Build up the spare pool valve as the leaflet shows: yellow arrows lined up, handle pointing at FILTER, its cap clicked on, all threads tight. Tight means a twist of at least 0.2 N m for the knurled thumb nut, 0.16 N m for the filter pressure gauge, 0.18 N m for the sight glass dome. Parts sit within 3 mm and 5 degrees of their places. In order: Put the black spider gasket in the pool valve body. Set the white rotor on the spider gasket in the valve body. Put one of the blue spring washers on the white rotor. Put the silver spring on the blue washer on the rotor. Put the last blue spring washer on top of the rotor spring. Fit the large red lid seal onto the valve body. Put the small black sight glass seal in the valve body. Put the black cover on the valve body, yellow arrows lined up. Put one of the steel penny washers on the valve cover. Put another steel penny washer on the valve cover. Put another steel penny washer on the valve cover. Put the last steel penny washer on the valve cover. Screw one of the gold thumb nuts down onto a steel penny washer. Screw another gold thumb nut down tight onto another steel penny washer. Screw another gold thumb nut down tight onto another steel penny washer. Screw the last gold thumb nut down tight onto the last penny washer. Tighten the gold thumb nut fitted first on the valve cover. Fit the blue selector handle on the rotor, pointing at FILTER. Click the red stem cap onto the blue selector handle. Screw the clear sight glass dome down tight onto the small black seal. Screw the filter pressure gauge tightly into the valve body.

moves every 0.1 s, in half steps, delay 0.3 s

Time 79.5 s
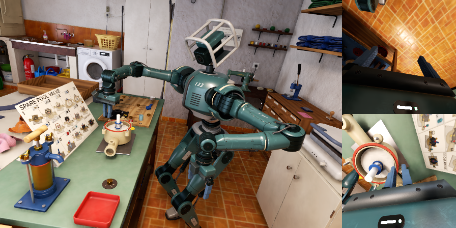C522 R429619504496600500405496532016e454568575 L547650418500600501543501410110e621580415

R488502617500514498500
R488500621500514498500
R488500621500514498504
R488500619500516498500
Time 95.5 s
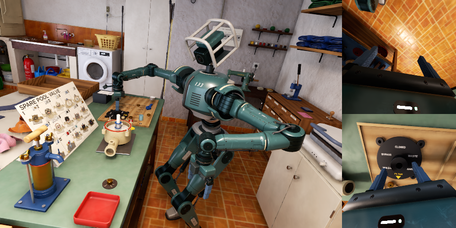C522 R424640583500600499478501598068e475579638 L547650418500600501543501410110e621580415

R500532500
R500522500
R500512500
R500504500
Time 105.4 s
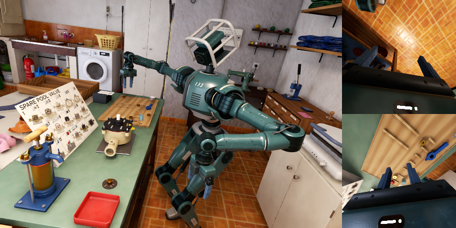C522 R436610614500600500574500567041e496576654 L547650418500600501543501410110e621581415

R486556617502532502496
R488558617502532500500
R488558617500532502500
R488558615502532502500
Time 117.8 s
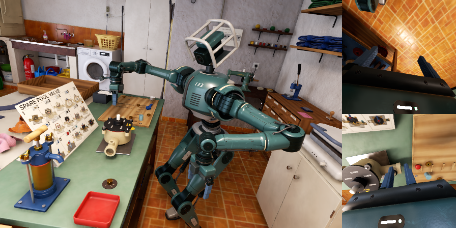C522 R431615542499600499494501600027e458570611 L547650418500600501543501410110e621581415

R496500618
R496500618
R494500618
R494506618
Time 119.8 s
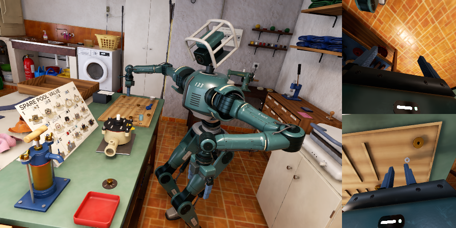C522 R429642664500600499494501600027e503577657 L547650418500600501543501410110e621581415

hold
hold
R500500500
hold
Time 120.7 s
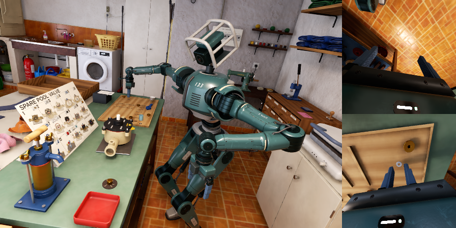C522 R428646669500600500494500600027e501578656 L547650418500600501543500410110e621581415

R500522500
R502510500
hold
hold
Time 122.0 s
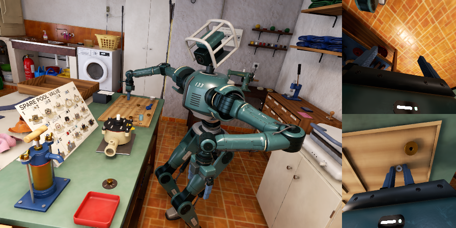C522 R428653669499600500494500600022e500578656 L547650418500600501543501410110e621581415

R500506502500500500497
hold
R500506500500500500497
R500506500502500500497
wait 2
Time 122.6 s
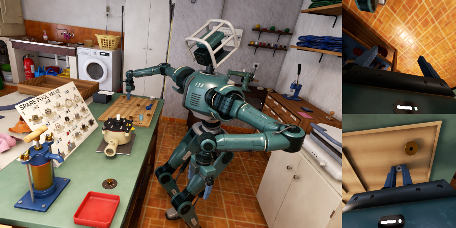C522 R428652669499600499493500600016e500578656 L547650418500600501543501410110e621581415

R500502502500500498497
R500494502
R500476500500500500500
R500454500
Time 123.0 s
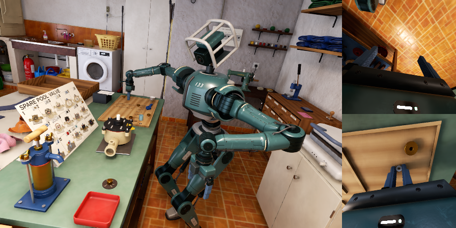C522 R428652669499600500494500600016e500578656 L547650418500600501543501410110e621581415

R500434500
R500424498
R499418488500498500500
R501418474500494500500e506504502 Le500500502
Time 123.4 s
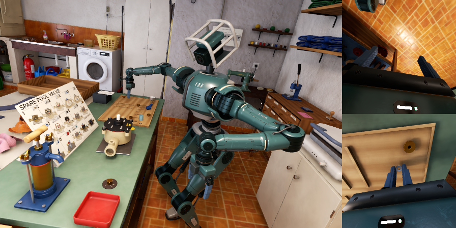C522 R428646669499600500494500600016e501577656 L547650418500600501543500410110e621581415

R501420446500490500500
R504424420500486498500
R509436399500482498500
R510452387500480498500
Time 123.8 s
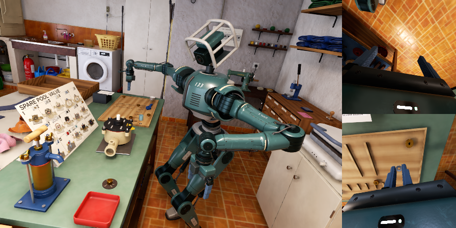C522 R429629665499600500491500600016e504577657 L547650418500600500543501410110e621581415

R512474381498478498500
R512490379498478498500
R514498381498478500500
R516500381498478500500
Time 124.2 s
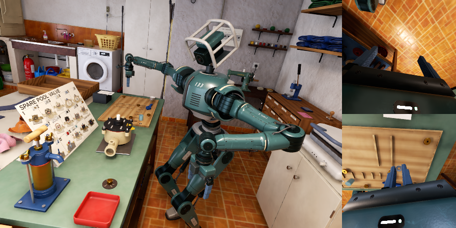C522 R430616644499600501478499597016e503577657 L547650418500600500543500410110e621581415

R516502381498478498500
R516502381500478498500
R518502381500478498500
R520500385498480500500e448494465
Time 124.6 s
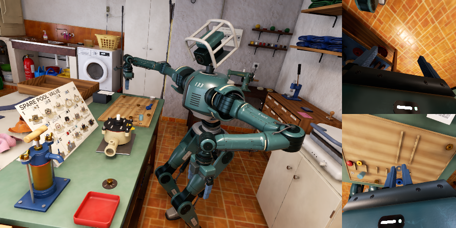C522 R433615619499600500462499593016e498576655 L547650418500600500543500410110e621581415

R520500383498478500500e444488461 Le500494498
R520500385498478498500e441486451
R522502385500478498500
R522500387500480500500
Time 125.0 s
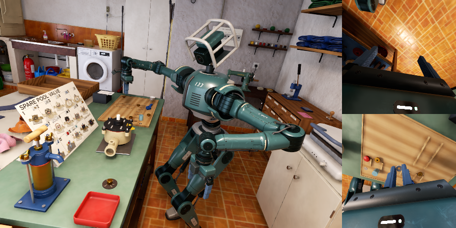C522 R436615594499600500449499586016e488576649 L547650418500600501543501410110e621580415

R524500383498478500500
R524500385498478500500
R524500387500480500500
R524500387500480500500e449488412
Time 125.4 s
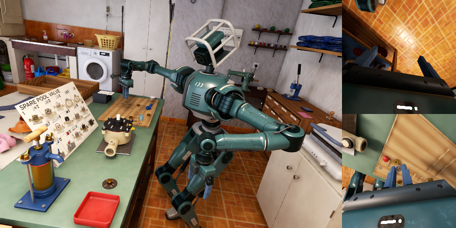C522 R440615569500600501435499576016e474573638 L547650418500600500543500410110e621581415

R526500385498478498500e455486404
R528500384498478500500
R528500386500478500500
R530500386500478500500
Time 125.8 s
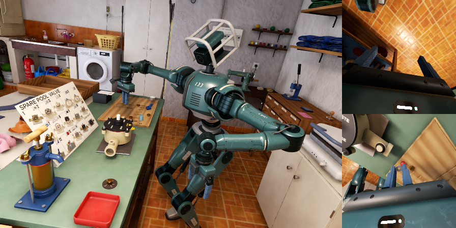C522 R445616545500600501424499565016e462572620 L547650418500600500543500410110e621581415

R530500386498478500500
R530502386498478500500
R532502386498478500500
R532504388500480500500
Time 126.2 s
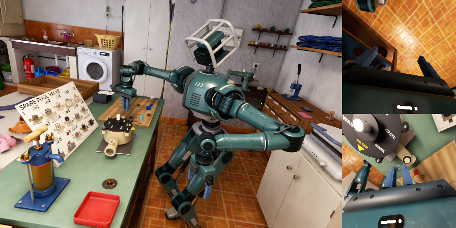C522 R451615518500600501414500551016e454570592 L547650418500600500543500410110e621581415

R533506392500480500500
R531508402498482500500
R522508427498486500500
R514508453498490502500
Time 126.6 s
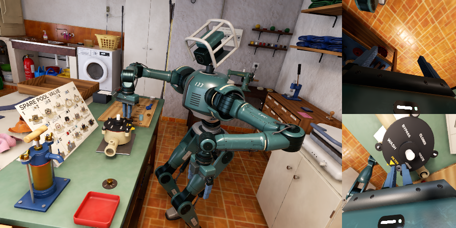C522 R457616497501600501408500539016e454570574 L547650418500600500543500410110e621581415

R505506476
R501504490
hold
hold
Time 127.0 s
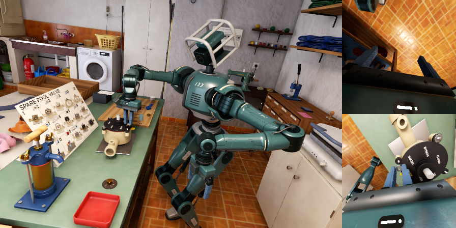C522 R462618483500600501404500530016e458570558 L547650418500600500543500410110e621581415

hold
R498504500
R498506500
R496512500
R496514498
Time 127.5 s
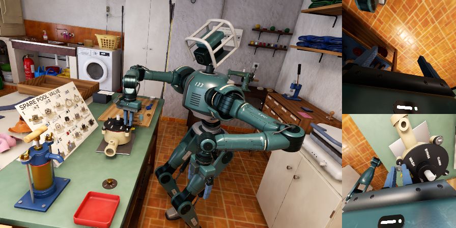C522 R462618482500600500404500530016e459570557 L547650418500600501543500410110e621581415

R496516498
R498516498
R498518498
R500518500
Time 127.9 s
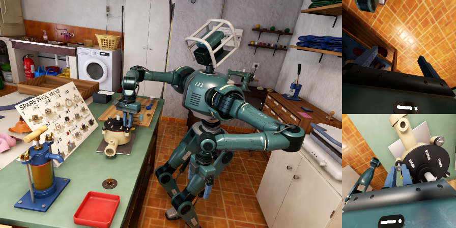C522 R461621482500600500404500530016e458571557 L547650418500600501543500410110e621581415

R500514500
R500510500
R500506500
hold
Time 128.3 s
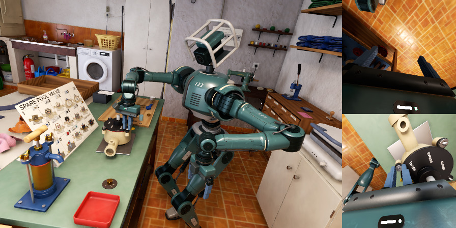C522 R461624482500600500404500530016e458573557 L547650418500600501543501410110e621581415

hold
hold
R500500500500500498511
hold
hold
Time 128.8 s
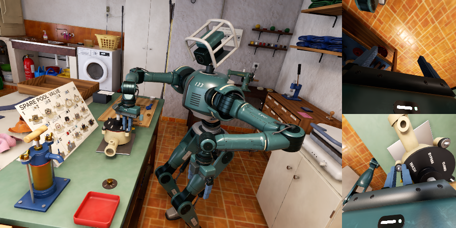C522 R461625482500600500404500530016e458574557 L547650418500600501543500410110e621581415

hold
R500498500
R500494500
R500484500
R500468500
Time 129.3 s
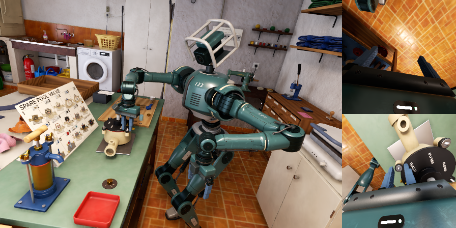C522 R460625482501600500404501530027e458574557 L547650418500600501543500410110e621581415

R498452500
R498442500
R495444510
R485452525
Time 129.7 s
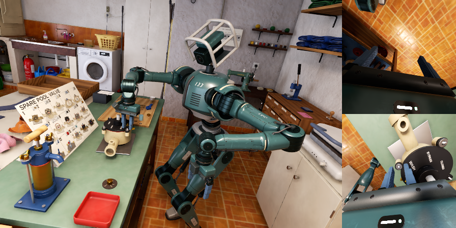C522 R461622482501600500404501530027e458573557 L547650418500600501543500410110e621581415

R472466545
R461482566500498500500
R454494582500496500500
R453498595e483496591
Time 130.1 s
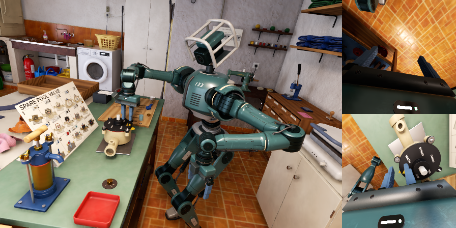C522 R459611484501600500404501530027e458567558 L547650418500600501543501410110e621581415

R455500598500496500500
R459500598
R463500598502498500500
R467500598502496500500
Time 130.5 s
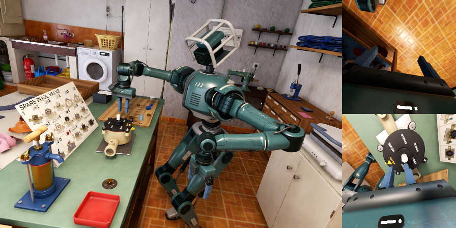C522 R450608501501600500404501528027e455566575 L547650418500600501543501410110e621581415

R471500598
R475500597500496500500
R479500597
R483500599502496500500
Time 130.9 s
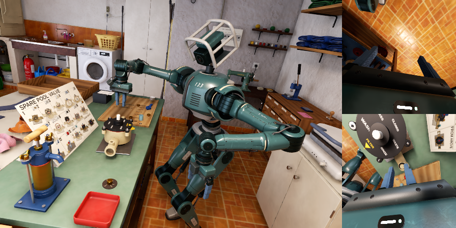C522 R443608521500600500403500525027e454567594 L547650418500600501543501410110e621581415

R489500599
R493500596500496500500
R497500598
R499500600500498500500
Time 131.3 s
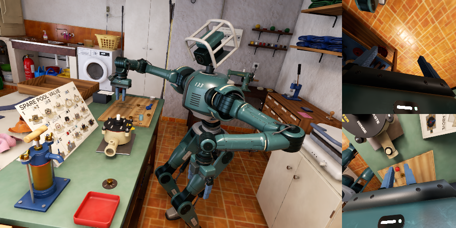C522 R438608542500600500403500523027e459569613 L547650418500600501543501410110e621581415

R505500598502496498500
R509500598
R513500597500496500500
R517498597
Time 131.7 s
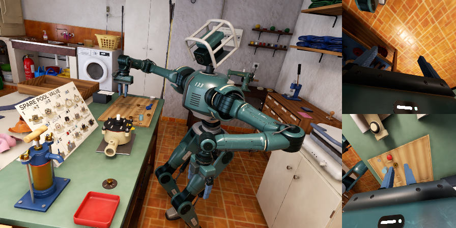C522 R438608563500600499402500521027e468572630 L547650418500600501543501410110e621581415

R521498599500496500500
R525500599
R529500599502496500500
R533500598
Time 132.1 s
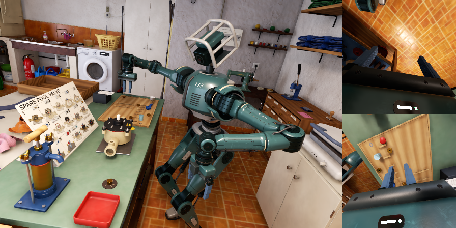C522 R441608584500600499402500518027e481574644 L547650418500600501543501410110e621581415

R537500598502496500500
R541504600e590518535 Le500500502
R545512598500498500500e598512531
R551526596500496498500e609492526
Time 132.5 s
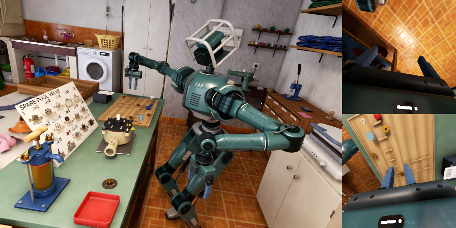C522 R447608605500600500401500515027e498576655 L547650418500600501543501410110e621581415

R557540599500496498500e623468518 Le498494498
R559552599500496500500e625472508
R561562599e616488498
R565566599502498500500e604506491
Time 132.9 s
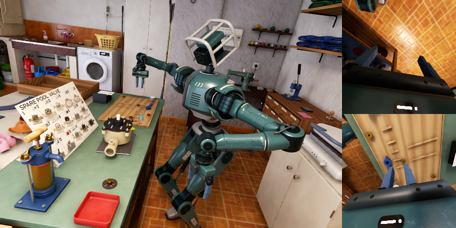C522 R457611625500600500401500513027e520577661 L547650418500600501543501410110e621581415

R563566589502496500500
R556568575
R543568556500498500500
R526566533e526514493 Le500500500
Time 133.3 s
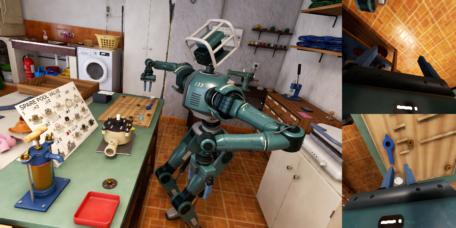C522 R471623646500600500401500511027e544574661 L547650418500600501543500410110e621581415

R511558513e510514499
R504548504e502514498
R500532500e498508500 Le502498500
R500518500
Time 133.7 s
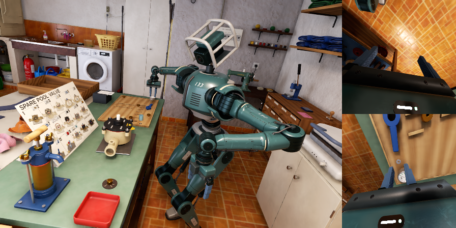C522 R480638658500600500400500509027e555576658 L547650418500600501543501410110e621581415

R500508500
hold
hold
R500508502
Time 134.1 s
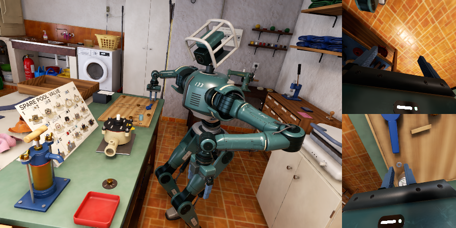C522 R480645659500600500400500509027e554578658 L547650418500600501543501410110e621581415

R500516502500500502500
R500528504
R502534504
R500528502
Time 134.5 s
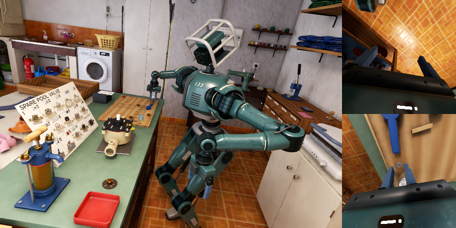C522 R481647659500600500400500509027e554578658 L547650418500600501543501410110e621581415

R500516500
R500506500
R500504500
hold
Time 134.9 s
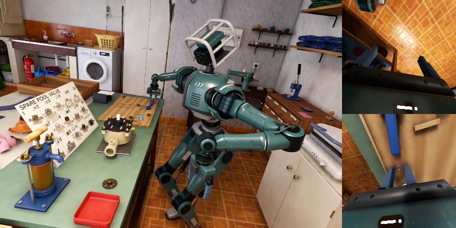C522 R481653659499600500400499509027e554579659 L547650418500600501543500410110e621581415

R500504500500500500497
hold
R500504500500500500497
R498504500498500500497
hold
R498504500500500502497
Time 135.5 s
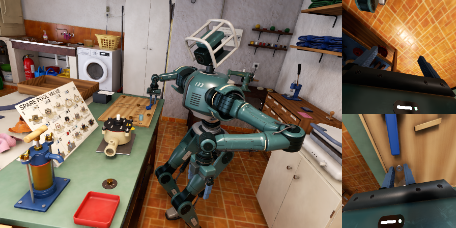C522 R481653659500600500400500509025e554579659 L547650418500600501543501410110e621581415

hold
R500504500500500500497
hold
R498504500500500502497
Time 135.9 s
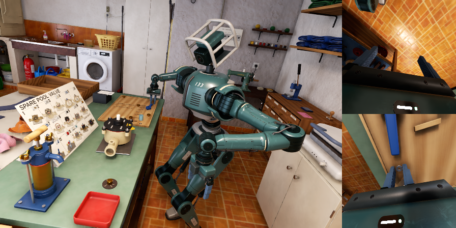C522 R481653659500600500400500509020e554579659 L547650418500600501543501410110e621581415

hold
R498504500498500500497
R498504500498500500500
R498504500500500502497
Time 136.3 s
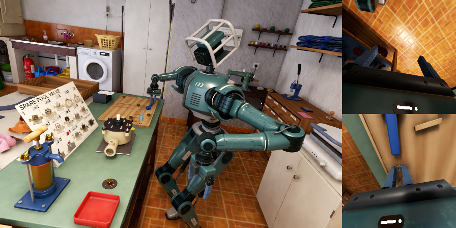C522 R481653659500600500400500509017e554579659 L547650418500600501543501410110e621581415

hold
hold
R498500500e500506500
R498492500e502506500 Le500496500
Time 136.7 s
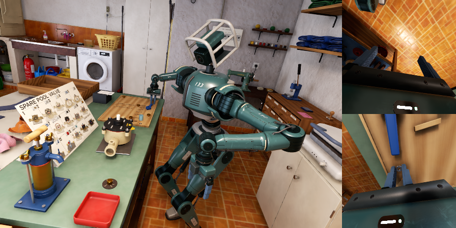C522 R481653659499600500400499509016e554579659 L547650418500600501543501410110e621581415

R498474500e508502498
R500454500500500500500
R500436498
R496422496500500500497
